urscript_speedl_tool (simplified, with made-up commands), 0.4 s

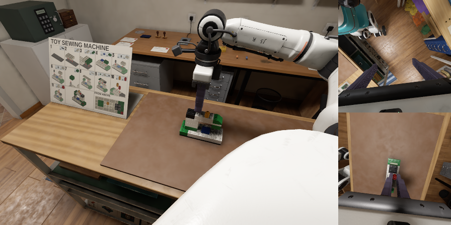R 105 369 426, 0 100 0, 31 0 95, 14. L -454 96 -147, 0 100 0, -73 0 -68, 128. Base. Head -43 43. Camera 1371, 0 68 73, 100 0 0

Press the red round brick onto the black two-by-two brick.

right: speedl(in_tool([-0.007, 0.000, 0.001, 0.00, 0.00, 0.00]), a=5)
right: rq_move(254)
left: speedl(in_tool([0.000, 0.000, 0.000, 0.00, 0.00, 0.00]), a=5)
left: rq_move(0)
set_base([0.000, 0.000, 0.000])
set_head([0.00, 0.00])
